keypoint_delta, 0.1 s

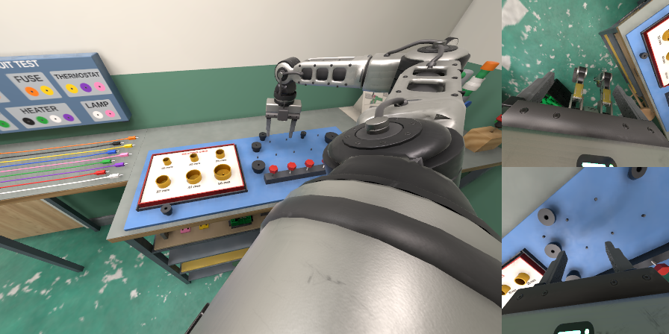R 106 359 523, 0 100 -1, 99 0 -12, 71. L -338 158 2, 0 100 0, 60 0 80, 110. Base. Head -53 46. Camera 1215, 0 72 70, 100 0 0

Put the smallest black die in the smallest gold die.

R540496527501500510499500494 L500500500 B500500500 E500500
